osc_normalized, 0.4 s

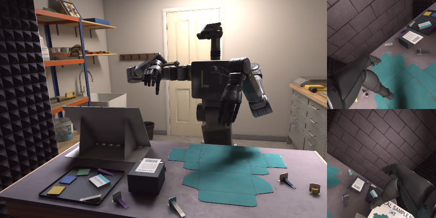R 548 -180 1249, 49 11 -87, 85 18 50, 96, tips 15 -12 123, 21 106 124, 4 106 125, -13 107 122, -28 104 102. L 580 147 1144, -11 -15 -98, -99 1 11, 96, tips 15 12 123, 21 -106 124, 4 -106 125, -13 -107 122, -28 -104 102. Base. Camera 1507 281 1414, -89 -39 -24, -39 92 -4

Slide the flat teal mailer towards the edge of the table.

[-0.002, 0.003, 0.001, 0.000, 0.000, 0.000, -1.00, 0.000, 0.000, 0.000, 0.000, 0.000, 0.000, 0.000, 0.000, 0.000, 0.000, 0.000, 0.000, 0.000, 0.000, 0.000, -0.279, 0.574, -0.528, 0.025, 0.039, 0.075, -1.00, 0.000, 0.000, 0.000, 0.000, 0.000, 0.000, 0.000, 0.000, 0.000, 0.000, 0.000, 0.000, 0.000, 0.000, 0.000, 0.000, 0.000, 0.000]
